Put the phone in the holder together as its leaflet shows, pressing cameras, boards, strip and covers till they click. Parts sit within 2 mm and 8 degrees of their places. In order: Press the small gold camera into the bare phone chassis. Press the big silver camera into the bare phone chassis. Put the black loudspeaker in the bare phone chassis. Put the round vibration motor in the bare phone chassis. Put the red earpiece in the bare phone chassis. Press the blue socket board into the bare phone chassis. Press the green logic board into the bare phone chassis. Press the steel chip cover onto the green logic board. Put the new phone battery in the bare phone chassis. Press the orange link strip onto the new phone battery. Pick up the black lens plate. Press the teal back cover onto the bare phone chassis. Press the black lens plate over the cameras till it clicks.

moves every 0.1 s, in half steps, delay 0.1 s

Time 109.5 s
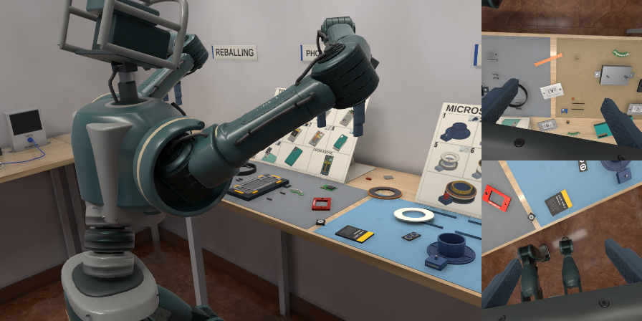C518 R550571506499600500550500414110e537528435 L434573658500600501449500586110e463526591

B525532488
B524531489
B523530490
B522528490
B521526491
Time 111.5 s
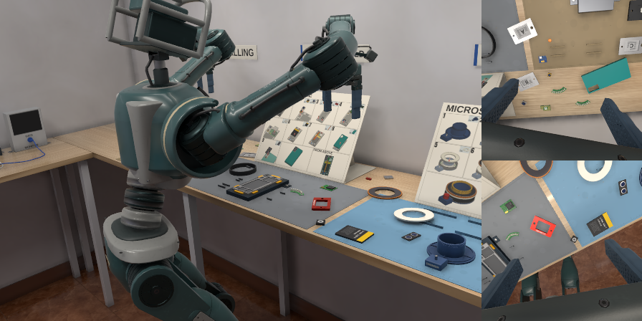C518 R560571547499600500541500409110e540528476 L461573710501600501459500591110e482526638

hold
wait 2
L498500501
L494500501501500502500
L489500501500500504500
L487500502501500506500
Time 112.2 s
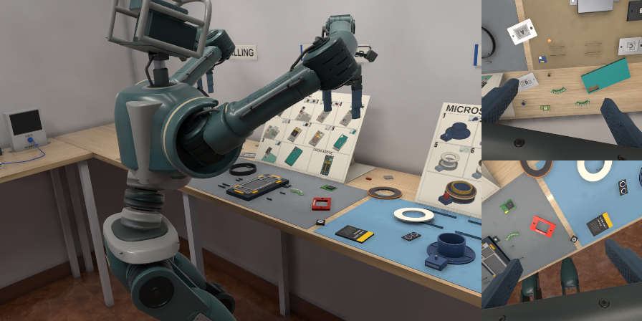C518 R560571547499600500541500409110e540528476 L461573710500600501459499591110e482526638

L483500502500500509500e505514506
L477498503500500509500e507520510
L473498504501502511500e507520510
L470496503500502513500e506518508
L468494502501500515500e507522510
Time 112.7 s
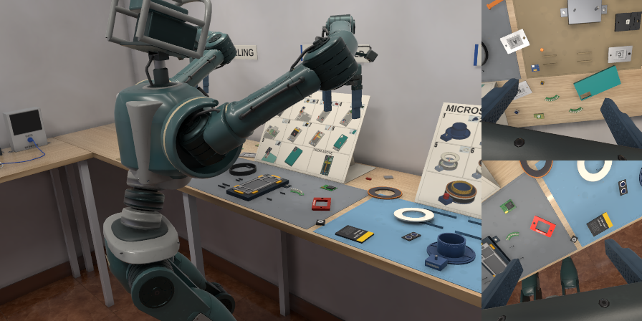C518 R560571547499600500541500409110e540528476 L456572711493600501459496591110e483529640

L465492502500500518500e507526510
L462490501500502518500e506528513
L461488502499502521500e506530513
L460486500500502522500e507534514
L459480498499502525500e508538512
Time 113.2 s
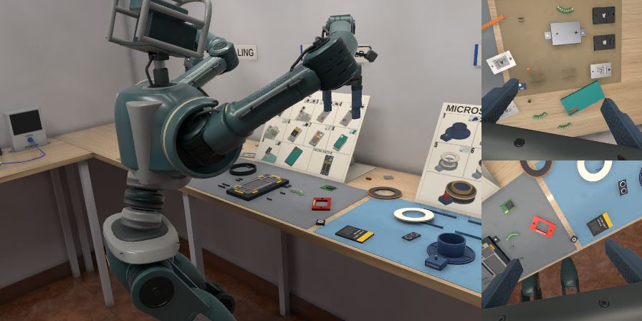C518 R560571547499600500541500409110e540528476 L446570711476597501462489592110e485536643

L460476495498502528500e508542512
L462472494499502530500e506540513
L465470493497502530500e504544513
L469464491496502533500e502550517
L474460488495502536500e503552514
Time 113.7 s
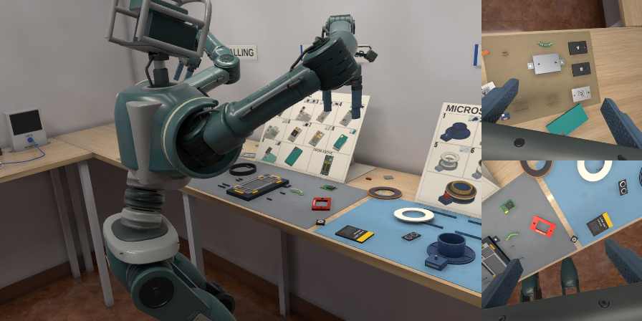C518 R560571547499600500541500409110e540528476 L435563710451587501467481593110e486547647

L482458486495502536500e500556513
L488456486493502537500e497556513
L497454481493502539500e496560511
L507452479493502541500e494562510
L516454479492502542500e491562509
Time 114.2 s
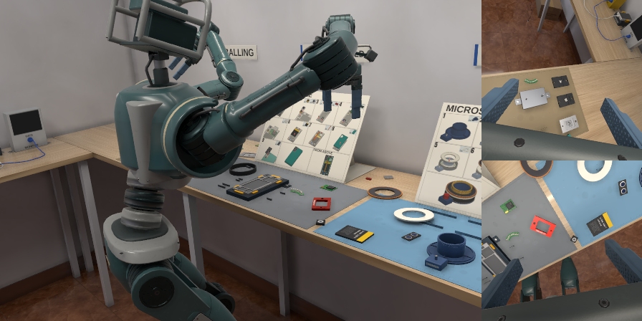C518 R560571547499600500541500409110e540528476 L431551706424565498477476594110e486562650

L523456480493502544500e484566512
L527456482494502543500e478564513
L523452489497504544500e469556519
L513448496500504545500e460550527
L507442505502506546500e446544535
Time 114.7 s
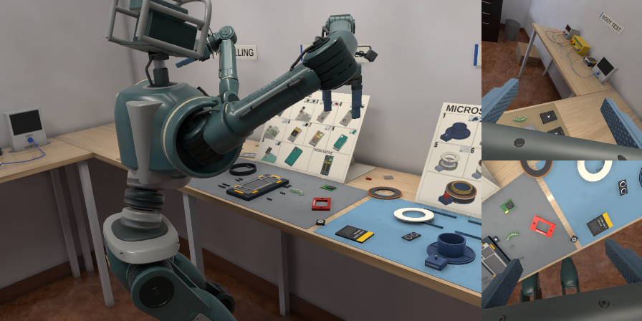C518 R560571547499600500541500409110e540528476 L438538701404529498490474596110e481579654

L505432511504508549500e437536540
L512428512501508553500e431528541
L526430512499508556500e424524540
L543436515497508562500e418520538
L557448517492506566500e414518533
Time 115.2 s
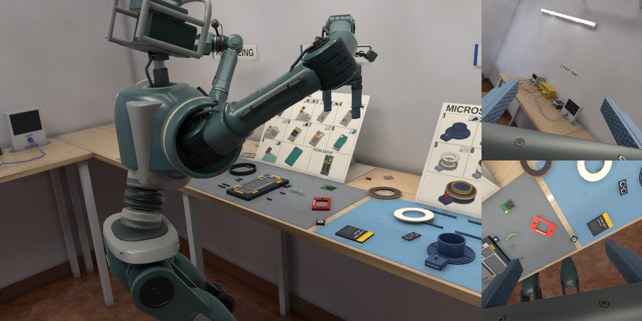C518 R560571547499600500541500409110e540528476 L442521703402481506511473596110e464589664

L571462517490504570500e412512530
L577476520490502570500e407500528
L568490525493504563500e403488525
L544492516499506552500e404472523
L530486489495500540500e416460519
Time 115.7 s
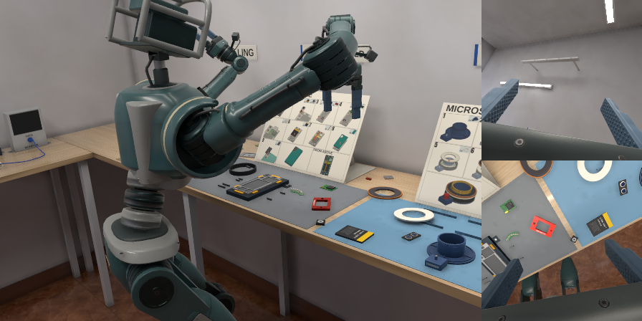C518 R560571547499600500541500409110e540528476 L460512709432427513526493596110e439590672

L536488460487480533500e437458513
L545500447482464531500e457464508
L548512448480454532500e467470505
L543522452481450534500e466472503
L539532456481448534500e470476502
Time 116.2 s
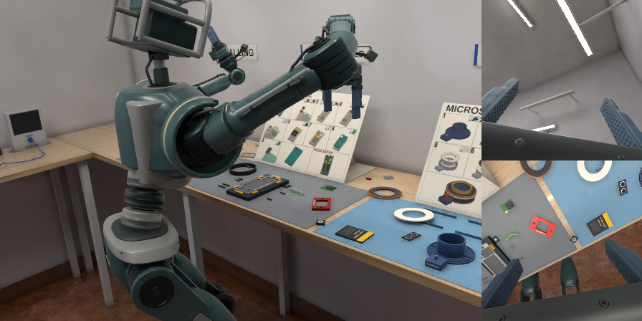C518 R560571547499600500541500409110e540528476 L471512700458410513504513599110e423580676

L533540464483444533500e469478500
L527546469483442533500e466476499
L522546476485438532500e468478498
L520544486489430532500e477484498
L521536498497422530500e484484499
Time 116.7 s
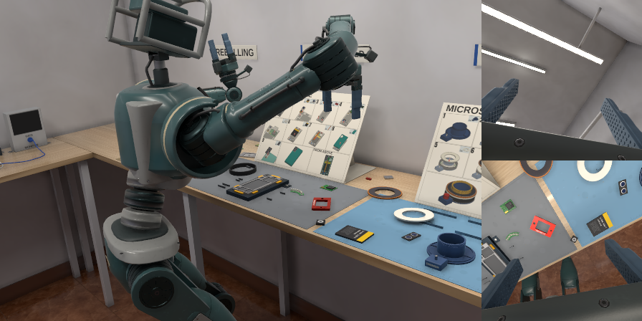C518 R560571547499600500541500409110e540528476 L479522691480403513454521586110e414574675

L525524510506416526500e498488501
L529512519513410522500e506486504
L531506523519406520500e513486505
L531500523527404518500e513486505
L533496513540414518500e509482505
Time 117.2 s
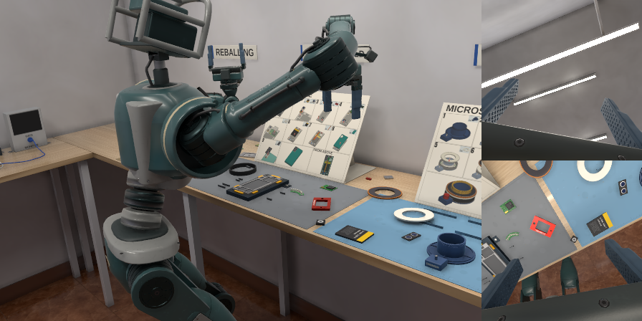C518 R560571547499600500541500409110e540528476 L487529693501400500402499517110e414570676

L525488488554458523500e496482500
L515486463550512533500e481488498
L508494454536542542500e475494494
L505500455526548548500e475496494
L503504461520546550500e475498494
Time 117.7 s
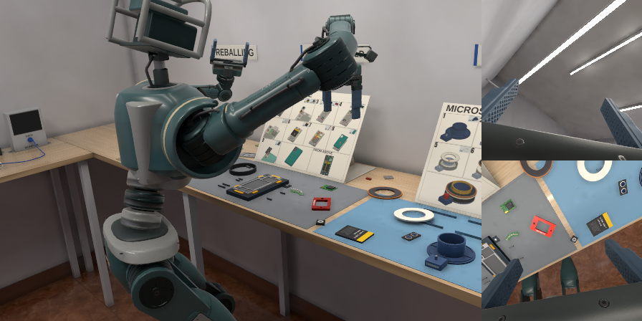C518 R560571547499600500541500409110e540528476 L492527688525412459403476491110e412566676

Re502502499 L506508466515540553500e477500494
L507512474512532556500
L506518481510526557500
L506520486509520558500
L506520495504514558500
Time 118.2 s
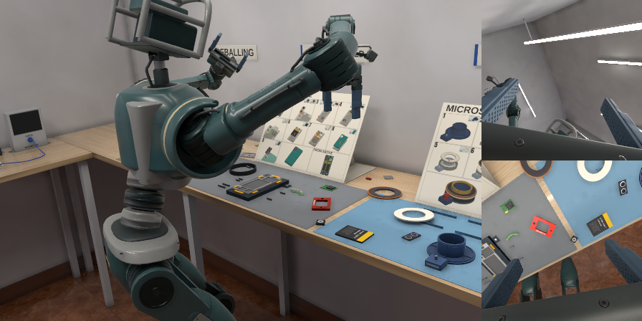C518 R560571547499600500541500409110e540528476 L494529679545438436429432516110e406566674

L505522502500506558500
L504522509497500557500
L504522513496498555500
L503524519493494555500
L502526521493488555500
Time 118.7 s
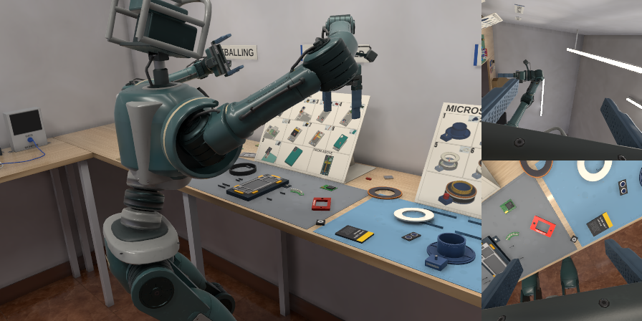C518 R560571547499600500541500409110e540528476 L495535680567469432475405519110e400565672

L499534521493486555500e482492491
Re500494500 L496546515495488554500e483490493
L493560508500490554500
L489574501504494554500
L486580494509496554500
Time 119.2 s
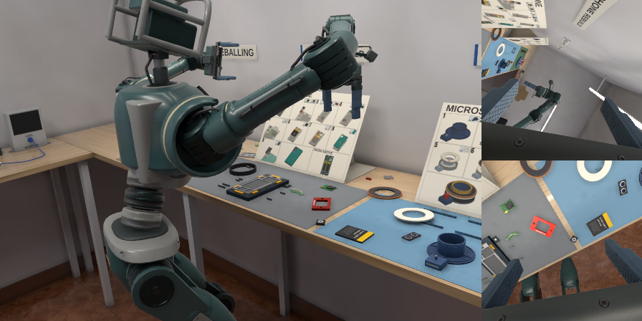C518 R560571547499600500541500409110e540528476 L495547685581506441523405522110e395564670

L481586494512498552500
L474586497512498552500
L470582502512496552500
L468576507513494549500e501504502
L466570512514492547500e501506502
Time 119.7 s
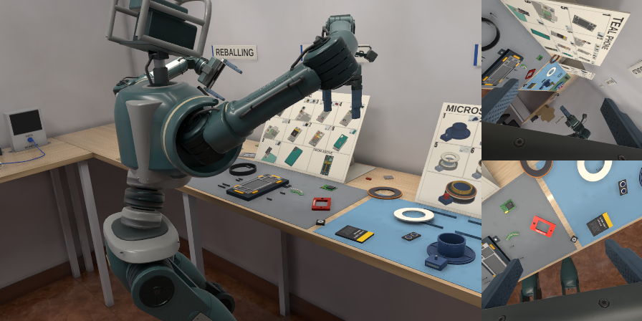C518 R560571547499600500541500409110e540528476 L489569684568550447566426515110e394563669

L463562516515490544500e501504502
L461554519514488542500e498502501
L460548522513486540500e498502501
L460544524514486538500e498502501
L462538523514486533500e498502501
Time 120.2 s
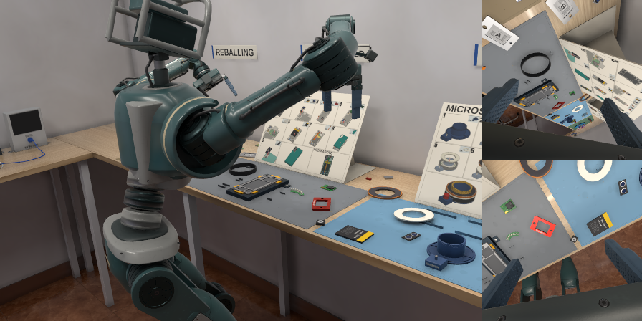C518 R560571547499600500541500409110e540528476 L478586689545580462589457515110e394564669

L462530523513484531500e498502501
L463524525514482529500e498502501
L465520524513484527500e498502501
L469518522512484525500e501502502
L470514521513484522500e500500500
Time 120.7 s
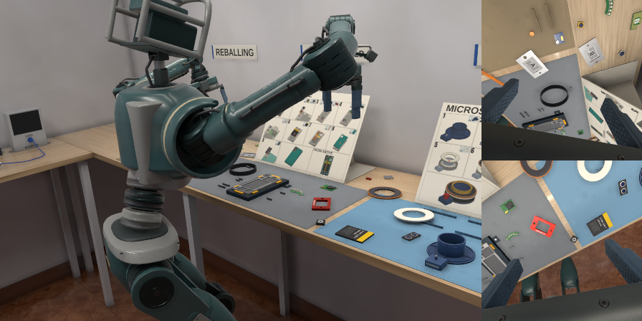C518 R560571547499600500541500409110e540528476 L468594695524595479595481525110e393565669

L472510520514486520500e498500501
L473506518511486517500e498500501
L477506516510488515500e498502501
L480504514509490513500e498502501
L484502512508490512500e498502501
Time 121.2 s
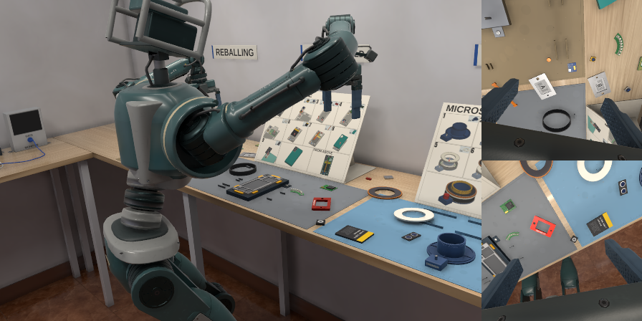C518 R560571547499600500541500409110e540528476 L461596700510599491593494536110e393565669

L487502509506490508500e500502500
L488502508505494506500
L490500507505496506500
L494500505504496505500
L496500502
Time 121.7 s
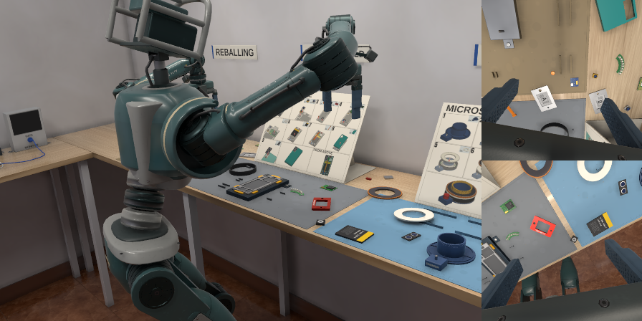C518 R560571547499600500541500409110e540528476 L457597703501600499590500543110e393565669

hold
hold
hold
L513512503500500500460
L527526505500500500460
L544542507500500500460
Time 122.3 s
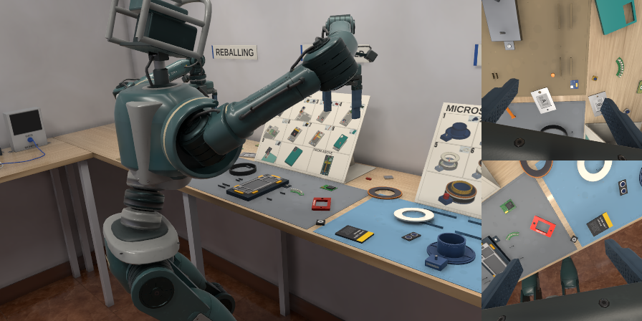C518 R560571547499600500541500409110e540528476 L457598704500600500590500544110e394565669

L556552510500502500460
L569564513500504500460
L574572515500502500460
L566572512500502500460
L556566510502502499460e546504513
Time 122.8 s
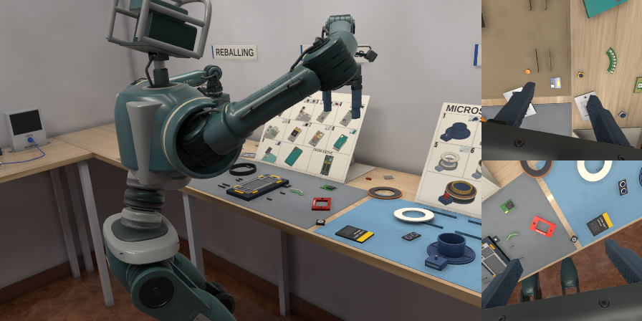C518 R560571547499600500541500409110e540528476 L473613707500600499590501543066e406566674

L537558507e530504507
L518548505e515506504
L505532502e505504502
L503516501
L500506500
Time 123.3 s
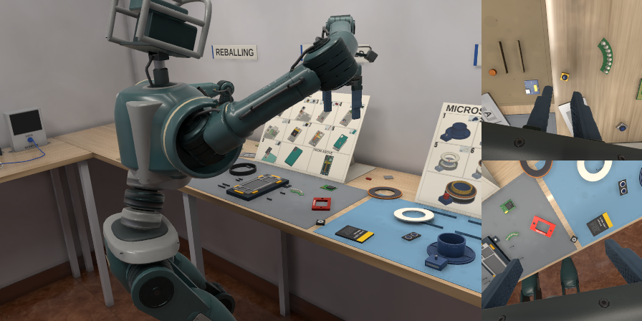C518 R560571547499600500541500409110e540528476 L481628708500600500591500542026e414567676

hold
hold
hold
L501510502500502500500
L500524504500504500500
L499540507500504500500
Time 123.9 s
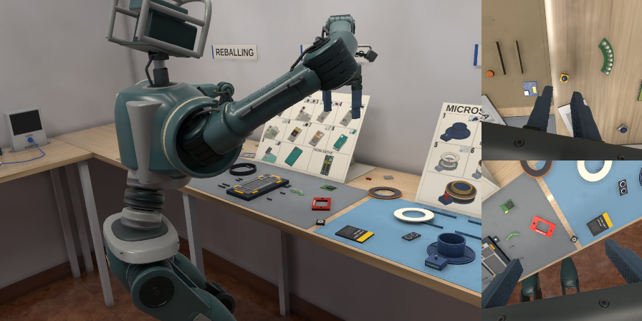C518 R560571547499600500541500409110e540528476 L482630708500600500591500541026e414567676

L500550509500504500500
L501546506500504500500
L500534504
L498520501
L500510500
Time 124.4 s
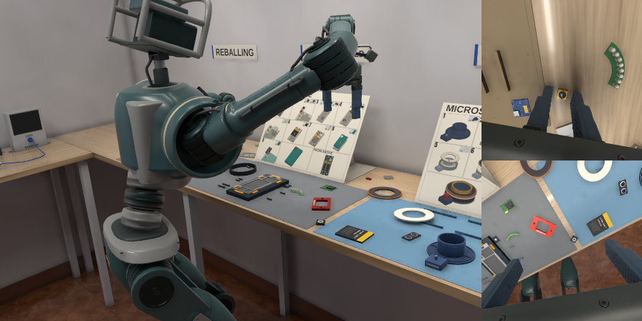C518 R560571547499600500541500409110e540528476 L481641710500600500592500538026e416569676

hold
hold
L500504500500498500500
L499498503500496500500
hold
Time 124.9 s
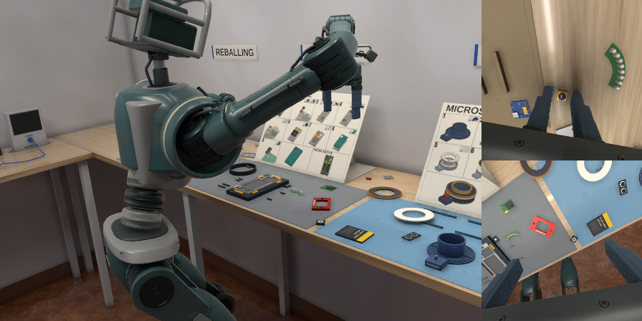C518 R560571547499600500541500409110e540528476 L481641710500600500592500539026e416569676

hold
L500498500500500500475
hold
hold
hold
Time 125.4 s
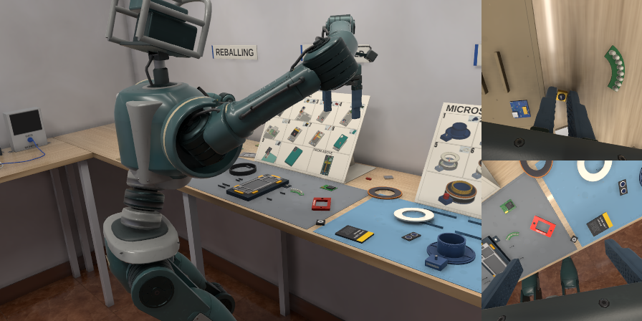C518 R560571547499600500541500409110e540528476 L481640711500600500592501540016e416569676

hold
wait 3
L500480500
L501460497
L505436484500508500500
L509426464500518500500
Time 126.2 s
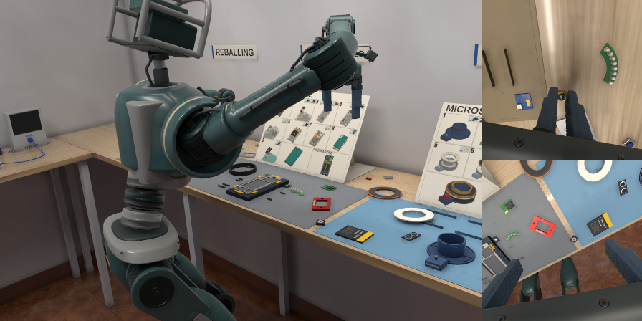C518 R560571547499600500541500409110e540528476 L482634710500600500592500539012e416569676

L519438430500528500500
L528462399500536500500
L532484384500540500500
L534496379498544501500
L535500376498550501500e523496506
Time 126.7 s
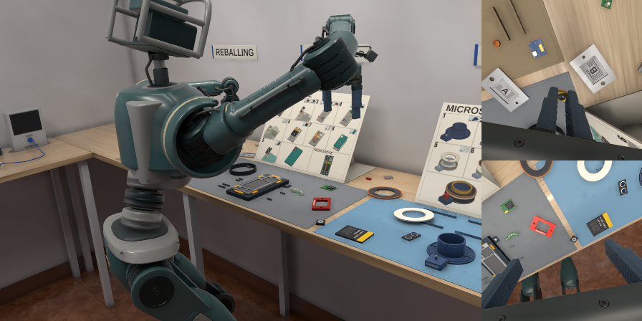C518 R560571547499600500541500409110e540528476 L488623686500600501600500509012e413567676

L535502376498552501500e535496507
L536502378497552499500e546498507
L536502378497552499500
L535500376500552500500
L533500377500550500500
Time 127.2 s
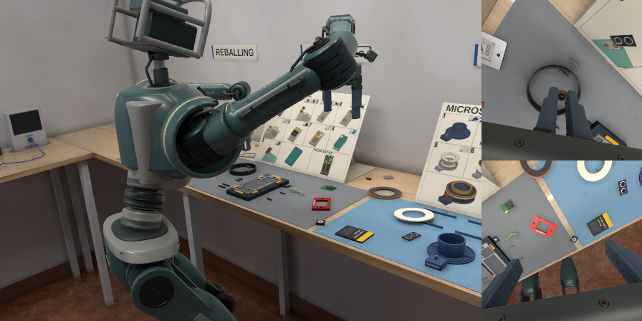C518 R560571547499600500541500409110e540528476 L497623653500600500592500461012e424566677

L534500379498544501500
L533502381498540501500e598496487
L530510389499534498500
L526520407499526498500
L516536441498518501500
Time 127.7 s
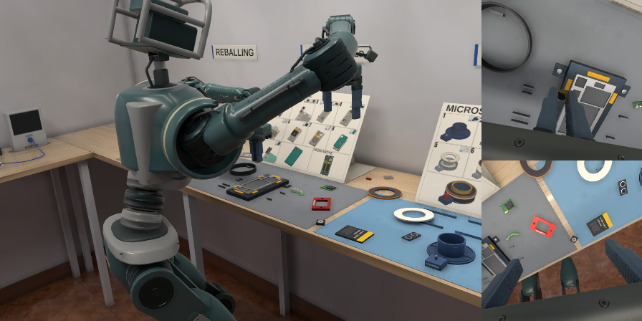C518 R560571547499600500541500409110e540528476 L505624621500600500570500429012e449567674

L507544474500510500500
L503536492
L500522500
L501508502
L500502500
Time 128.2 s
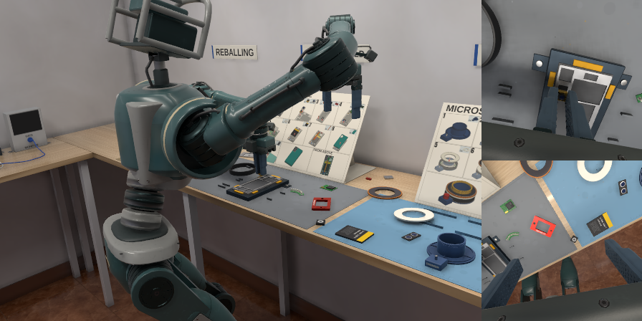C518 R560571547499600500541500409110e540528476 L507632615500600500566500424012e457571671

hold
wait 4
L503506501499500503500
L503512501
L503512501
L501508502
